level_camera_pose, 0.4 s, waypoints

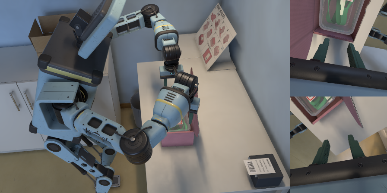R 119 905 808, 1 100 1, 94 0 -33, 44. L 84 958 1079, 1 100 -2, -100 1 -4, 44. Base. Camera 1172, -4 69 73, 100 5 0
R530726452501600501594500467044 L521740520501600498400501496044 B500500500

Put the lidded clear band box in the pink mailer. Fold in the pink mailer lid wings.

R544727453501600500600499504044 L526727539501600498400501496044
